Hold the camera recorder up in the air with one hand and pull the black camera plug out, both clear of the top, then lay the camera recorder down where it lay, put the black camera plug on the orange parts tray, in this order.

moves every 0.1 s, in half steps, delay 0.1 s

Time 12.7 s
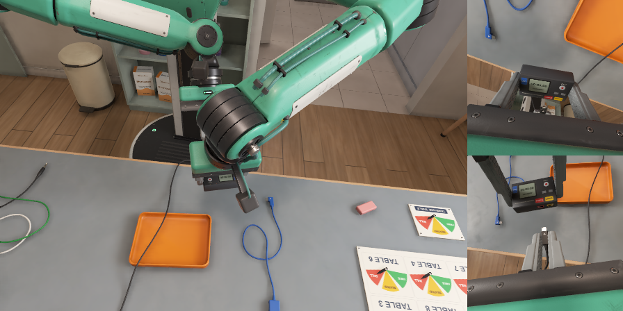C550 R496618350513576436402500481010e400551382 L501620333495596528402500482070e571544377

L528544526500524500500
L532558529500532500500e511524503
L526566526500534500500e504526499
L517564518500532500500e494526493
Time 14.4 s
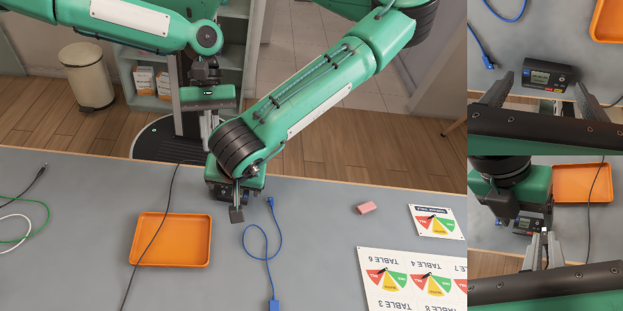C550 R496618350513576437402500481010e399551382 L509637339504596528401500515090e574552378

R469510444509500502500 L552432501e534468528
R462514425513500503500 L571446502e545482536
R465514414515500502500 L583454501e548492539
R471514408515500502500 L586454498500502500500e546490542
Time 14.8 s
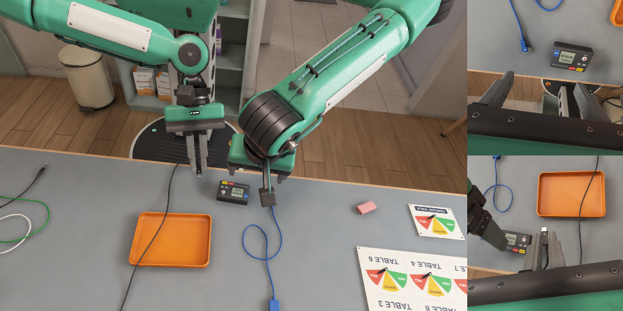C550 R489621336511581443402500481010e395552382 L522624339504596528401500515090e583546385

R476518409513500503500 L585456500e542490541
R479522413513500503500 L579458502
R483538422513500501500 L563466502
R486554433513500501500 L544474501
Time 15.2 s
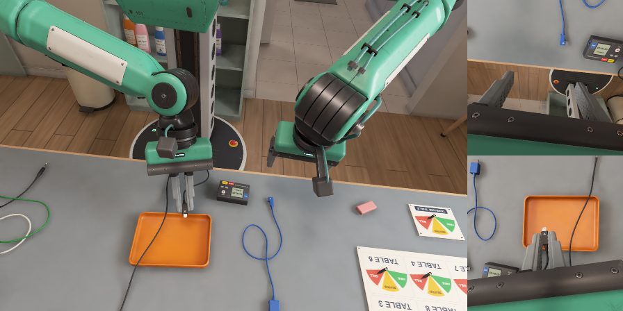C550 R484626316509587452402500481010e396557381 L540615339504596528401499515090e593544394

R491558457509500502500 L521488501
R495550481504500501500 L504494501
R497536495
R498524501500500500500
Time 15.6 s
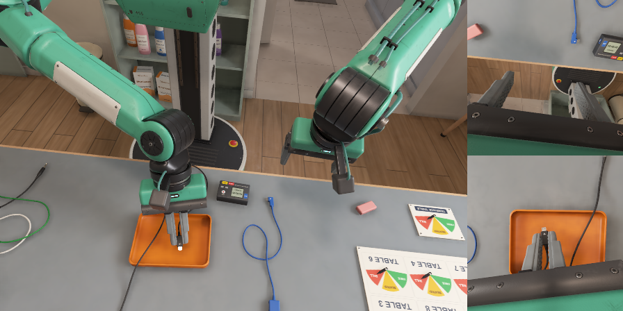C550 R483638307508590458402500481010e403566382 L544613339504596528401500515090e596544398

R499512502
hold
R499498502
hold
R499498502500500500516
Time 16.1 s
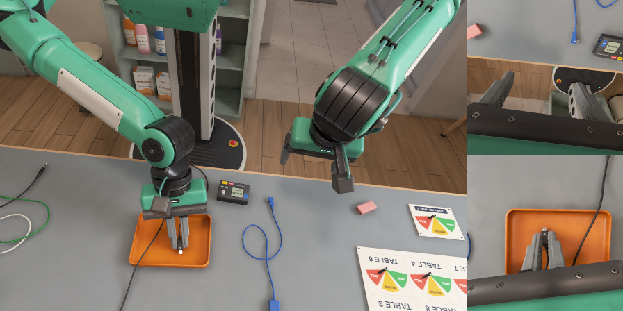C550 R483641307508590458402500481010e404568382 L544613339504596528401500515090e596543397

hold
hold
hold
R499494502
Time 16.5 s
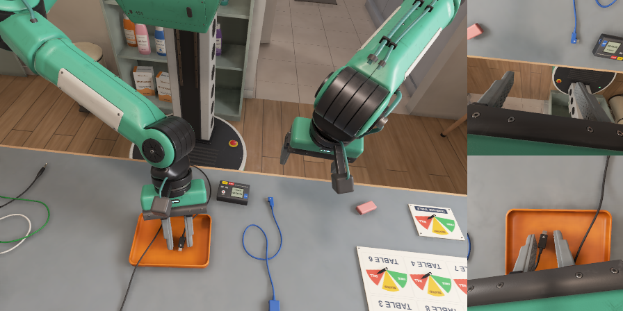C550 R483641307508590458402500481026e404568382 L544613339504596528401500515090e596543397

R499480502
R497462503
R492440508
R486426518
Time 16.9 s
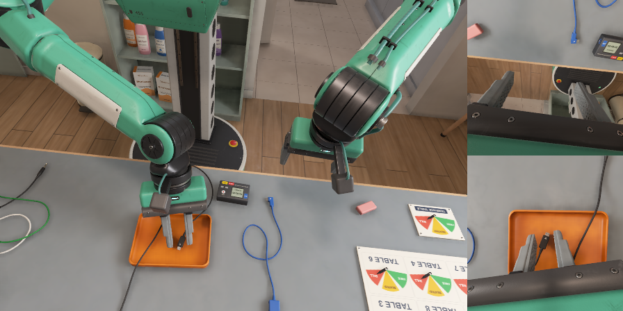C550 R483637307508590458402500481026e403566382 L544613339504596528401500515090e596543397

R474426536
R461436550
R457442555
R457448555e441472505
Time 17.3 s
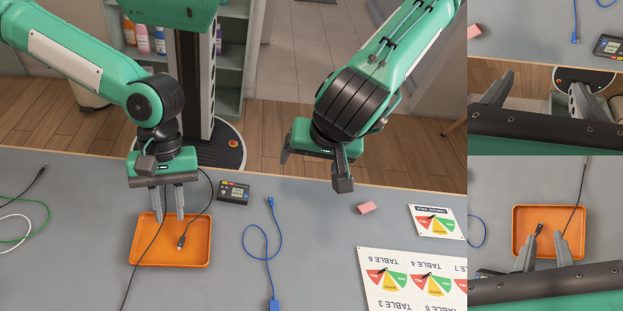C550 R478622314508590458402500481026e393556382 L544613339504596528401500515090e596543397

R466460544
R475474531
R488486518
hold
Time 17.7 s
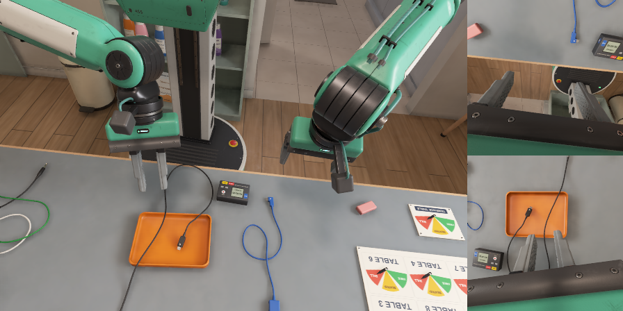C550 R471614323508590458402500481026e381550383 L544613339504596528401500515090e596543397

hold
hold
hold
hold
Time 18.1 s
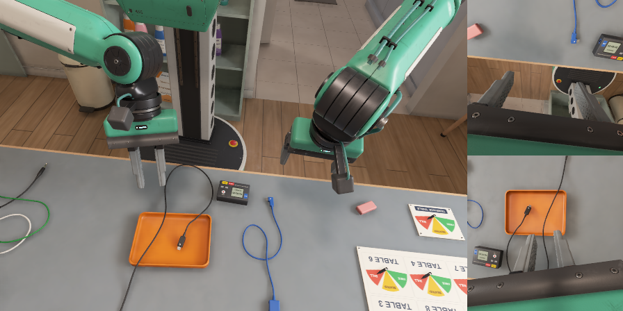C550 R470613323508590458402500481026e381550383 L544613339504596528401500515090e596543397

hold
hold
hold
hold
